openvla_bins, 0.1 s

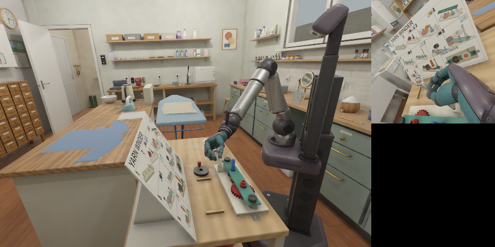R 124 129 697, 5 63 -78, -98 17 7, 6, tips 16 37 124, 22 58 126, 5 56 124, -10 43 56, -22 42 50. Base. Camera 469, -4 -94 -33

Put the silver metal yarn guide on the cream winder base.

129 127 129 121 125 130 0 128 128 128 128 128 128 128 128 128 128 128 128 128 128 128 128 128 128
